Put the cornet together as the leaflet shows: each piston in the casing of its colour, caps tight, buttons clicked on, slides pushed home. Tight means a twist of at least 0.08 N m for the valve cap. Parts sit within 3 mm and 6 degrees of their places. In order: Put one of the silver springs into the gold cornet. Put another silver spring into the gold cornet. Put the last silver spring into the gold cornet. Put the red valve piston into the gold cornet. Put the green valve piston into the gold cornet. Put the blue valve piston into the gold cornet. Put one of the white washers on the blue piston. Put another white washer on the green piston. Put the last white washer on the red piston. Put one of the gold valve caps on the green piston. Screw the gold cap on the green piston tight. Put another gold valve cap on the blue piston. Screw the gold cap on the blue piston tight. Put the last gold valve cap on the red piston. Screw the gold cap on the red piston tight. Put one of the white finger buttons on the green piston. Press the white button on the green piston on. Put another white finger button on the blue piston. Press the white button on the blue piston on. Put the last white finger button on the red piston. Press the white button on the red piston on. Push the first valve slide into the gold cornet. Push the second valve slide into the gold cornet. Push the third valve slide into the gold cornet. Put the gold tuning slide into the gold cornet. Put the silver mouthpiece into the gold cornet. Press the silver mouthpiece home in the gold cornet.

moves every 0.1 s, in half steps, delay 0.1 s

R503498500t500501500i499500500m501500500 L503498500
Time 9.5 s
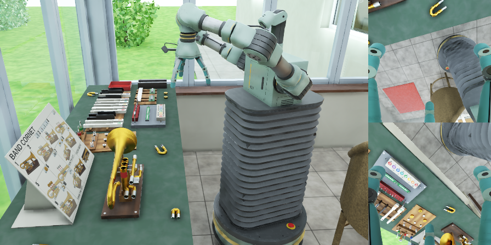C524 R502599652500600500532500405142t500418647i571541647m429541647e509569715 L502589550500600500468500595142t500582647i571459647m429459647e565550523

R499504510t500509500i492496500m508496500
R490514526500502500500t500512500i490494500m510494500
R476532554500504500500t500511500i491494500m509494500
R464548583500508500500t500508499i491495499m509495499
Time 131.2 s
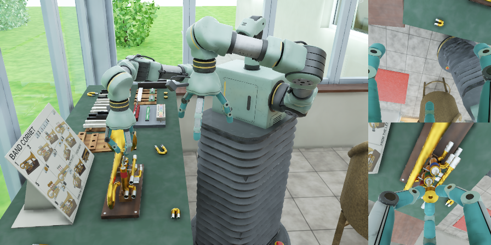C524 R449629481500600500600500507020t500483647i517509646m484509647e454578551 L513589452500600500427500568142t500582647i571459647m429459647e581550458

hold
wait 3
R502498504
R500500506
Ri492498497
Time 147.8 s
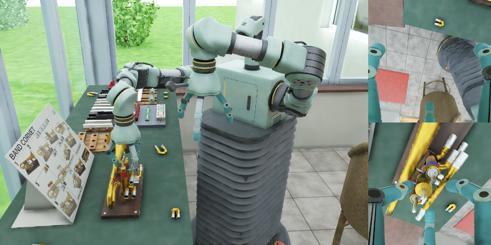C524 R453641480500600500600500507058t500464646i532519646m468519646e452585551 L513589451500600500427500568142t500582647i571459647m429459647e581550458

hold
R509498511t500506499
R508498512t500508499
R505498515t500509499
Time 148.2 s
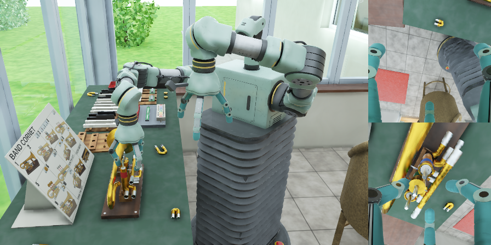C524 R455641480500600500600500507063t500457647i532519646m468519646e452585551 L512589451500600500427500568142t500582647i571459647m429459647e581549458

R507498517t500510499
Rt500512498
Rt500513498
Rt500514497
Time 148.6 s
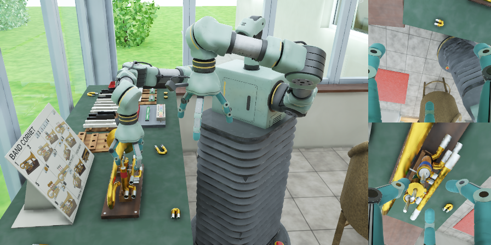C524 R455641482500600500600500507063t500457647i532519646m468519646e451585553 L512589452500600500427500568142t500582647i571459647m429459647e581549458

Rt500515497
Rt500515497
Rt500516497
Rt500517497
hold
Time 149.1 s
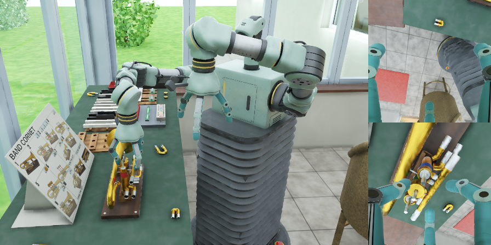C524 R454641482499600499600501507061t500459647i532519646m468519646e451585553 L512589452500600500427500568142t500582647i571459647m429459647e581549458

Rt500517496
R512498508t500518496
R513498509
R514498512t500518495
Rt500518495
R513498509t500519495
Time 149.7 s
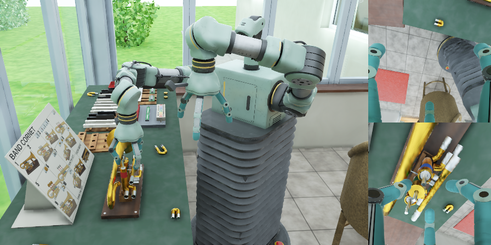C524 R454641482499600499600501507060t500460647i532519646m468519646e450585554 L512589452500600500427500568142t500582647i571459647m429459647e581549458

Rt500519495
hold
Rt500519494
hold
R513498503t500519494
R501496498t500519494
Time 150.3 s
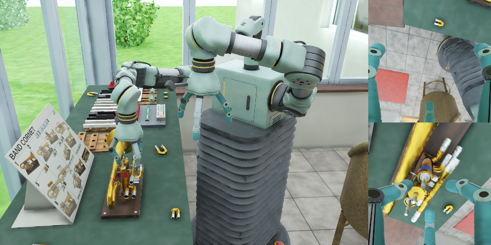C524 R454641483499600499600501507059t500462647i532519646m468519646e450585554 L512589452500600500427500568142t500582647i571459647m429459647e581549458

R490490496t500510497i497498500m503498500
R486470504t500502500i490494500m510494500
R487448521500496500500t500508498i488493497m512493497
R485442562500492500500t500521492i472484486m527484486
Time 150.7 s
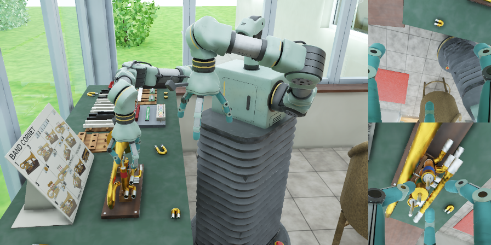C524 R452640482500600500600500507052t500467646i530517646m470517646e451584553 L512589452500600500427500568142t500582647i571459647m429459647e581549458

R480452605500488500500t500538480i459476468m541476468
R476462639500484500500t500536479i462478467m538478467
R474466656500482500500t500486508i515509511m486509511
R476470663500482500500i518512513m482512513
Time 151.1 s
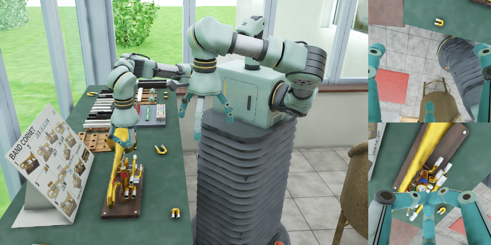C524 R449631496500600500599500512000t500491636i505501634m495501634e445579567 L513589452500600500427500568142t500582647i571459647m429459647e581550458

R479474663501480498500t500483509i518512511m482511511
R479486663501480498500t500493503
R479500663501480498500
R478516662501480498500i501501500
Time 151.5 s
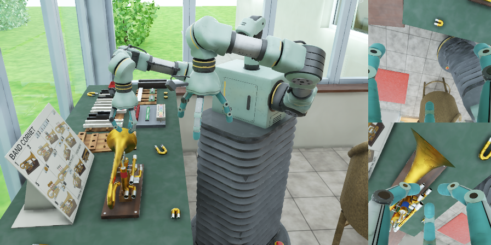C524 R445627523500600499597500524034t500474647i522512647m478512646e438577593 L512589452500600500427500568142t500582647i571459647m429459647e580550458

R479532660502480501500m500501501
R480548653502480501500i499500500
R481562649502480501500
R482574641501480498500
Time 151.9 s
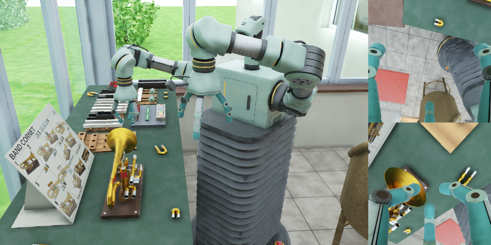C524 R441632549500600499594500534036t500474647i523513647m477513647e438582619 L512589452500600500427500568142t500582647i571459647m429459647e580550458

R483584637501480498500m500500499
R483590634501482498500
R484590633502482501500
R485588628502482501500
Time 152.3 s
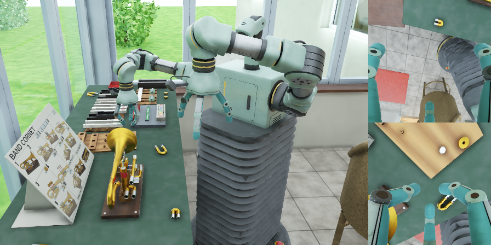C524 R438646572501600499589500545036t500474647i522513647m478513646e444593643 L512589452500600500427500568142t500582647i571459647m429459647e580550458

R486580621502484501500
R489566600500486500500
R492550576500490500500
R494528546
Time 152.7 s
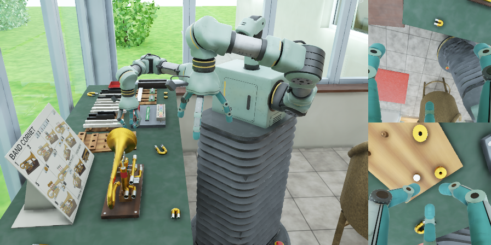C524 R435660593501600500585500553036t500474647i522513647m477513646e455603660 L512589452500600500427500568142t500582647i571459647m429459647e580550458

R499512523
hold
hold
hold
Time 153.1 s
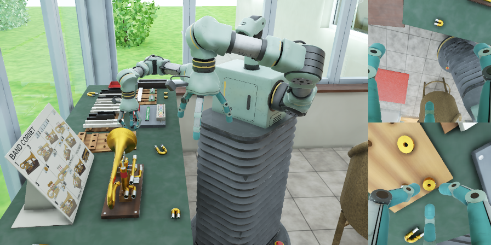C524 R434664599501600500583500555036t500474647i522513647m477513646e459605665 L512589452500600500427500568142t500582647i571459647m429459647e580550458

hold
hold
R503496497
hold
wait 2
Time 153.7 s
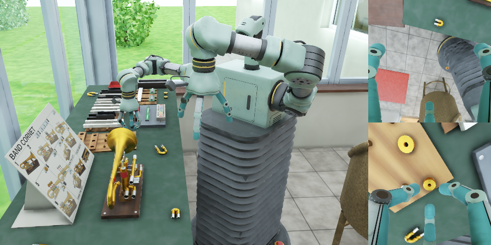C524 R434664598501600500583500555036t500474647i522513647m477513646e459605664 L512589452500600500427500568142t500582647i571459647m429459647e580550458

hold
R503510500
R503524500
R503534500502498501500
R503536500t500504500i496498500m503498500
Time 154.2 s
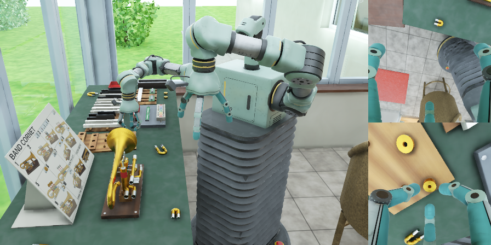C524 R434666598501600500583500555036t500474647i522513647m477513646e459605664 L512589452500600500427500568142t500582647i571459647m429459647e580550458

R503536500t500505500
R504532501t500505500i495497500m503498500
R503522500t500505500i495497500m503498500
Rt500505500i495497500m503498500
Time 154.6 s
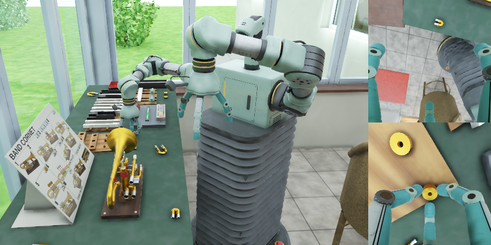C524 R434673598500600500583500556027t500479647i518511647m480512646e458605664 L512589452500600500427500568142t500582647i571459647m429459647e580550458

Rt500505500i495497500m503498500
Rt500499500i500500499m504498501
Rt500502499i497498498m502499499
Rt500506497i492495496m506497497
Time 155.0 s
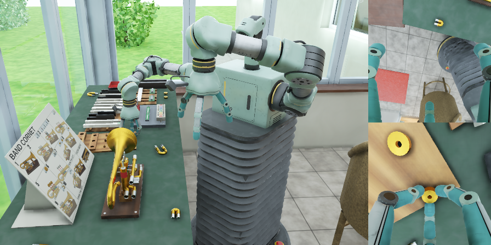C524 R434674598500600500583500556023t500481647i516510647m482510647e458605663 L512589452500600500427500568142t500582647i571459647m429459647e580550458

Ri492495497m504497497
Rt500504498i494496498m503498498
Ri495496498
hold
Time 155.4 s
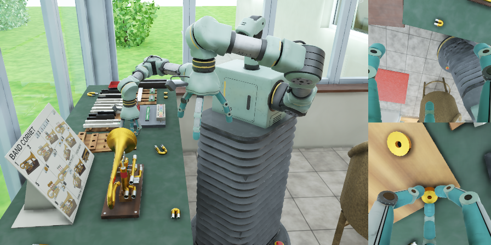C524 R434674598500600500583500556021t500482646i515509647m482510646e458605663 L512589452500600500427500568142t500582647i571459647m429459647e580550458

R503486500
R502468494
R506444476
R509426444
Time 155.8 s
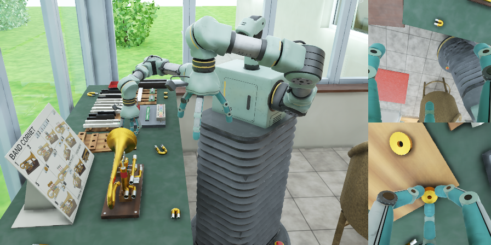C524 R434671598500600500583500556021t500482646i515509647m482510646e458605664 L512589452500600500427500568142t500582647i571459647m429459647e580550458

R514410414
R517400390
R519392378e432440390
R520390374e437430381
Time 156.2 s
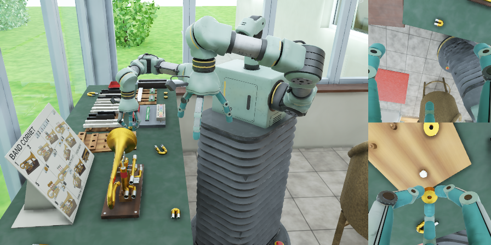C524 R436657584500600500583500556021t500482646i515509647m482510646e451601655 L512589452500600500427500568142t500582647i571459647m429459647e580550458

R522390373e447422373
R523392371
R523400365
R522408360
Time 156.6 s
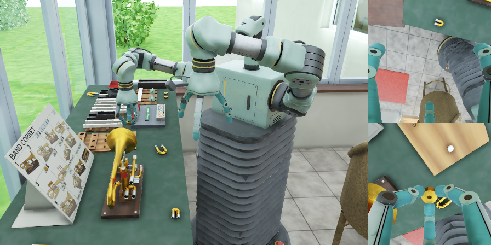C524 R439639562500600501583500556021t500482646i515509647m482510646e442589635 L512589452500600500427500568142t500582647i571459647m429459647e580550458

R523422353
R524436345
R525454341
R525472338
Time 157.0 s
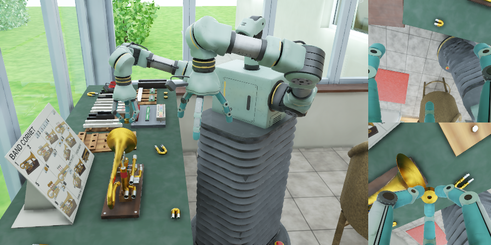C524 R442627538500600501583499556021t500482646i515509647m482510646e438578610 L512589452500600500427500568142t500582647i571459647m429459647e580550458

R527488337
R525500335t500505498i495495497m505498498
R525506338i494494496m506497497
R524510348t500506498
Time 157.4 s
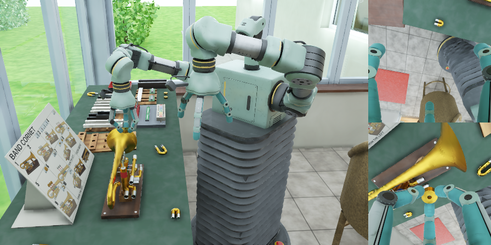C524 R445625510500600501583499556021t500482646i515509647m483510646e441574583 L512589452500600500427500568142t500582647i571459647m429459647e580550458

R520514374
R514520408i493495497m505497498
R508520446
hold
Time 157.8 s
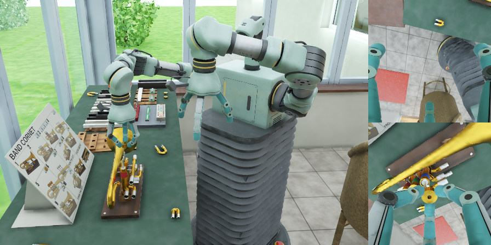C524 R448628489500600501583499556021t500482647i516508647m483510645e449575561 L513589451500600500427500568142t500582647i571459647m429459647e580550458

R502504494
R502500501
hold
hold
hold
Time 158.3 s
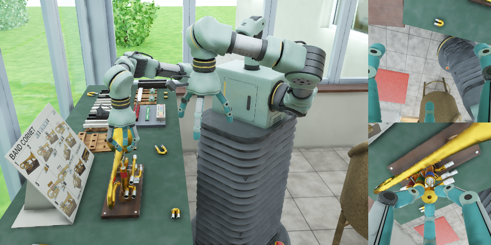C524 R449630487500600500583500556021t500482647i516509647m483510646e450576558 L513589452500600500427500568142t500582647i571459647m429459647e581550458

hold
R502498504
R500498506
hold
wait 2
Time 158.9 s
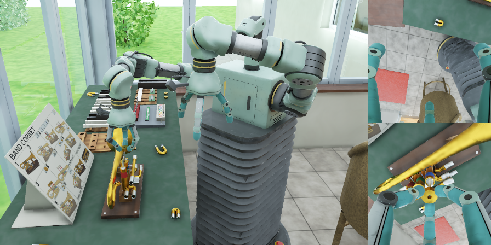C524 R448630488500600500583500556021t500482647i516509647m483510646e450576558 L513589452500600500427500568142t500582647i571459647m429459647e581550458

R500500503
R500502503
R499504504
R499506504
R499510504
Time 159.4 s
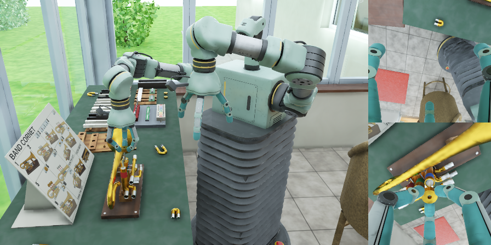C524 R448630488500600500583500556021t500482647i516509647m483510646e450577558 L513589452500600500427500568142t500582647i571459647m429459647e580550458

R500512503
R502514501
R503514503
hold
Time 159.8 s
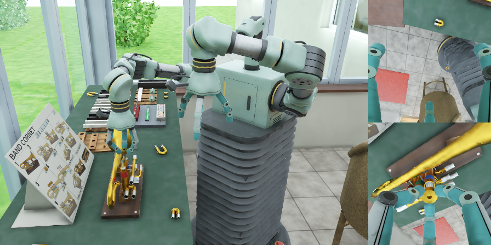C524 R448633488500600500583500556021t500482647i516509647m483510646e449578559 L513589452500600500427500568142t500582647i571459647m429459647e580550458

hold
Rm504496498
R502498501
hold
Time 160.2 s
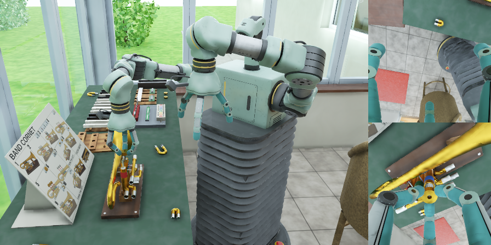C524 R448634488500600500583500556021t500482647i515509647m483509646e449579559 L513589452500600500427500568142t500582647i571459647m429459647e580550458

hold
R502506501t500504498i495496497m502499499
R503512503
R503520503t500505498
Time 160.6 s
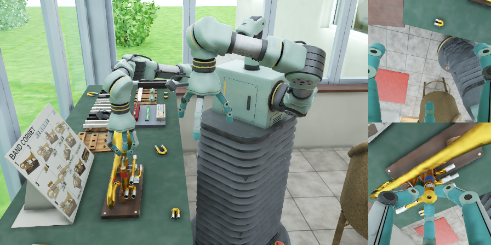C524 R448635488500600500583500556021t500482647i515509647m482509646e449579559 L513589452500600500427500568142t500582647i571459647m429459647e580550458

R500520503i496496498m503498499
R500520503
R502518501t500504498i497497498
R503514503t500501500i499499500m501499500
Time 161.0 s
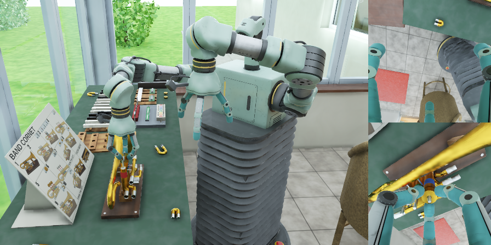C524 R448638488500600500583500556021t500482646i515509647m482509646e448581559 L513589452500600500427500568142t500582647i571459647m429459647e580550458

Rt500499500i501500500m499500500
Rt500498500i502501500m498501500
Rt500496500i503502500m497502500
R502498501t500496500i504502500m496503500
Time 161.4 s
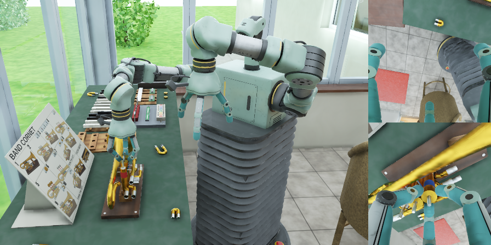C524 R448640488500600500583500556025t500480647i517509647m481510646e448583559 L513589452500600500427500568142t500582647i571459647m429459647e580550458

Rt500495500i505503500
hold
hold
hold
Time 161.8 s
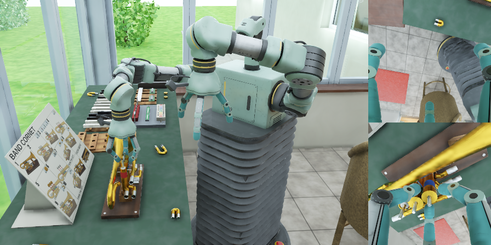C524 R448640488500600500583500556035t500475647i522512647m477512646e448583559 L513589452500600500427500568142t500582647i571459647m429459647e581550458

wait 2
R504498501500520500500t500492500i507504500m493505501
R508500499500540500500t500489500i510506500m491506501
R510500498500554500500t500490500
R513500498499560502500m495503500
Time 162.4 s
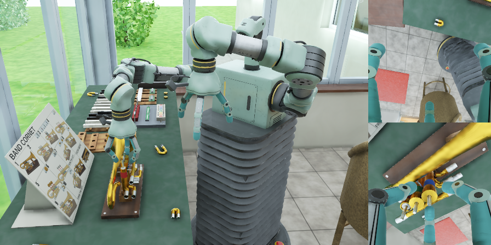C524 R448640488500600500589500545051t500466647i529516647m471517647e448583559 L513589452500600500427500568142t500582647i571459647m429459647e580550458

R513500498499560502500
R515502498500558500500
R531500492498542499500
R546500490
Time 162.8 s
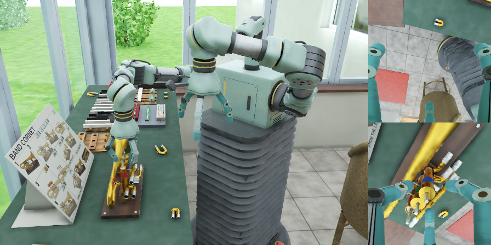C524 R450641487500600500599500513058t500463647i532518647m468518647e448584558 L513589452500600500427500568142t500582647i571459647m429459647e580550458

R541498502
R525496520
R515498537
R515498543t500508499
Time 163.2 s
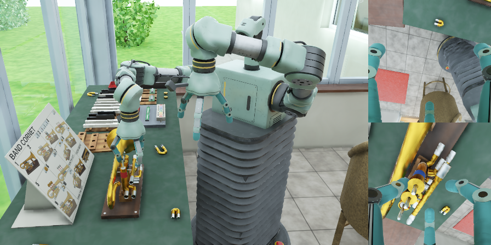C524 R455641487499600499600501507063t500455648i532518647m468519647e448585557 L512589451500600500427500568142t500582647i571459647m429459647e580550458

R522498541t500512498
R525498530t500515498
R493500523t500516498
R458500514t500512498
